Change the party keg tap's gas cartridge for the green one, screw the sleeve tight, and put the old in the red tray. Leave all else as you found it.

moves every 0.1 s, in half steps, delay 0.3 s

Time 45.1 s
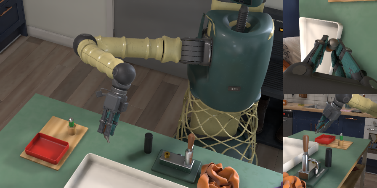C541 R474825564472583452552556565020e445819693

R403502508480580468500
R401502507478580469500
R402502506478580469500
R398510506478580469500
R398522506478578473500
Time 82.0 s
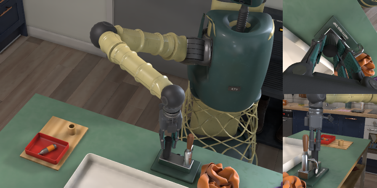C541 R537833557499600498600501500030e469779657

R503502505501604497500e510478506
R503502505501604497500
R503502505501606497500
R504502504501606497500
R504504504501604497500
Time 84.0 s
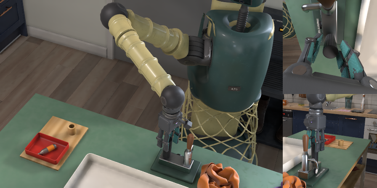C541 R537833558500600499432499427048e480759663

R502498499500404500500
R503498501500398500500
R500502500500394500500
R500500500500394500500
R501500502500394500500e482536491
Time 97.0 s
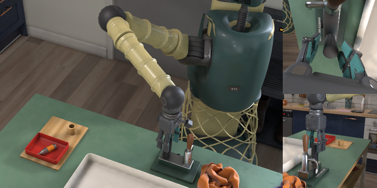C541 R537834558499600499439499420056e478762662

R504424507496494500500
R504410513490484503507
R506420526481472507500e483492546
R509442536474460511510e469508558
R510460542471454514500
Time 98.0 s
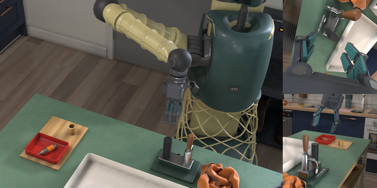C541 R540807569493595470479469407073e472761680

R508482525484476517500
R506488517490484512500
R504494507
R501500502501498502503
hold
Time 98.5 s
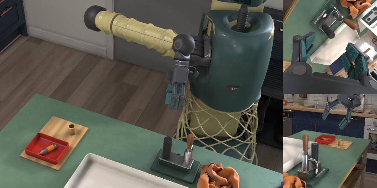C541 R542801578489585449515450414078e460776685

hold
hold
hold
hold
hold
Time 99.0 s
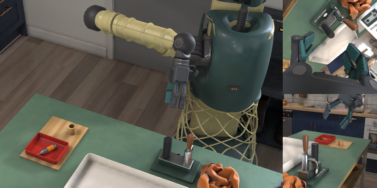C541 R542801579488585448518450415081e460776686

hold
hold
hold
hold
hold
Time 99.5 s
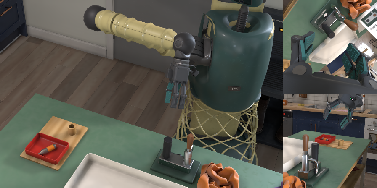C541 R542801579488585448517451415081e460776686

done
